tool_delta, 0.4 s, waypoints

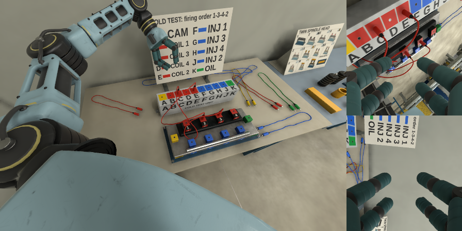R 453 153 226, -33 21 92, -16 -97 16, 30, tips 19 -23 131, 19 23 131, -19 23 131, -19 -23 131. L -9 304 455, 56 72 -42, 80 -60 4, 29, tips 19 23 131, 19 -23 131, -19 -23 131, -19 23 131. Base. Head 25 58. Camera 1391, 0 85 53, 100 0 0

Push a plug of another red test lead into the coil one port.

R500500500500500500499t500500499i500500500m500500500r500500500 L477447499458502540501t500500500i500500500m500500500r500500500 B500500500
